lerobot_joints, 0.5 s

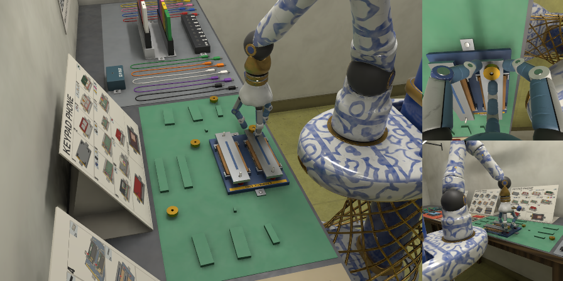R joints -38 19 -64 141 31 35 163, 322 -101 54, -1 0 -100, -83 56 1, 38, tips 0 -27 146, 23 13 146, -24 14 146. Torso joints 503. Base. Camera 662 822 768, -18 -77 -62, -97 23 -1
{"j1.pos": -38.0, "j2.pos": 19.3, "j3.pos": -64.1, "j4.pos": 141.0, "j5.pos": 30.7, "j6.pos": 34.8, "j7.pos": 163.0, "grip.pos": 27, "thumb_x.pos": 0.0, "thumb_y.pos": -27.3, "thumb_z.pos": 146.1, "index_x.pos": 23.2, "index_y.pos": 13.0, "index_z.pos": 146.4, "middle_x.pos": -23.7, "middle_y.pos": 14.0, "middle_z.pos": 146.5, "t1.pos": 503.2, "forward.pos": 0.0, "left.pos": 0.0, "turn_left.pos": 0.0}

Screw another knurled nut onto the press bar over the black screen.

{"j1.pos": -44.8, "j2.pos": 18.8, "j3.pos": -74.2, "j4.pos": 138.1, "j5.pos": 28.0, "j6.pos": 40.4, "j7.pos": 151.7, "grip.pos": 27, "thumb_x.pos": 0.0, "thumb_y.pos": -27.0, "thumb_z.pos": 146.0, "index_x.pos": 24.2, "index_y.pos": 13.6, "index_z.pos": 146.7, "middle_x.pos": -24.0, "middle_y.pos": 14.2, "middle_z.pos": 146.5, "t1.pos": 503.2, "forward.pos": 0.0, "left.pos": 0.1, "turn_left.pos": 0.0}
